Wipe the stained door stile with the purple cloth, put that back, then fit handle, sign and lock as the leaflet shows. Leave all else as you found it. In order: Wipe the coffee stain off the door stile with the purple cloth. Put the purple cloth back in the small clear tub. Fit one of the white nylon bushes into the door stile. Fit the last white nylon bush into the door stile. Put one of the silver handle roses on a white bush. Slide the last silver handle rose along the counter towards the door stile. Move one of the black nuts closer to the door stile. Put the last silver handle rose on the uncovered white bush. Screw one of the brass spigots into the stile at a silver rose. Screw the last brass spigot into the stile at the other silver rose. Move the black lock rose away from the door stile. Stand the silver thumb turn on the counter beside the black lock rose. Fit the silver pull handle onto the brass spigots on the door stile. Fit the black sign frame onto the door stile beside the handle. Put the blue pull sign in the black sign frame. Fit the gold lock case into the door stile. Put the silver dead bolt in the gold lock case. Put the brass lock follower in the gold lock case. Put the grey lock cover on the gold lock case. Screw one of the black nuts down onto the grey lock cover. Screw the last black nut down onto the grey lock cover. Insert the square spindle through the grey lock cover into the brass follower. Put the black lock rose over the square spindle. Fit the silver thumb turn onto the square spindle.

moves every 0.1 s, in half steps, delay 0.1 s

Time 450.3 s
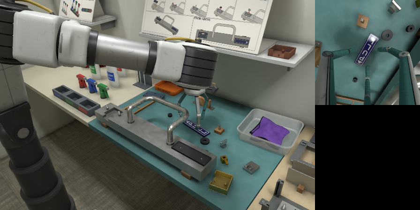C531 R529655468500600500419500442075t500456699i537522700m461522700e514553382

R499510498t500503500i498499500m503498499
R498524496i497498500m504498499
R498536496t500507499i490494498m510495498
R497534499t500501500i499499500m501499500
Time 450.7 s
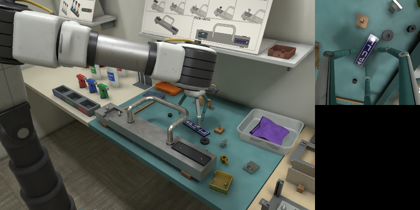C531 R529658468500600500419500442069t500459699i535520700m465520699e514554382

R497524499t500500501
Rm497502501
Ri501501500
hold
